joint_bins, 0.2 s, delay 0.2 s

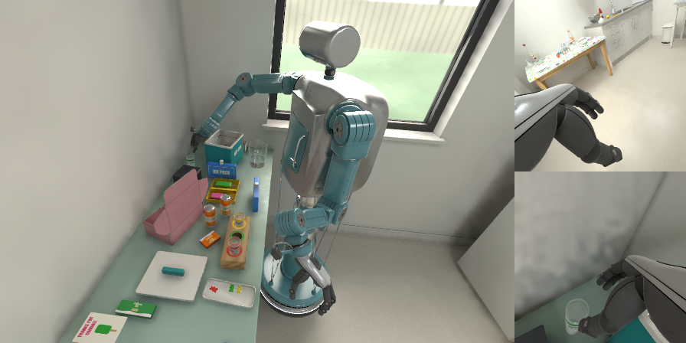R joints 84 43 -124 75 -139 58 -27, 573 -420 153, 40 8 -91, 19 -98 0, 64, tips 15 7 124, 21 86 126, 4 87 125. L joints -1 1 36 122 140 109 -80, 215 535 188, 22 28 -93, 83 -56 3, 64, tips 15 -7 124, 21 -87 125, 4 -86 125. Torso joints 456. Base. Camera 428 830 837, -15 -81 -57, -99 16 4

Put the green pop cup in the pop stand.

117 118 129 110 128 121 130 171 128 128 128 128 128 128 128 128 128 128 128 128 128 128 128 128 172 128 128 128 128 128 128 128 128 128 128 128 128 128
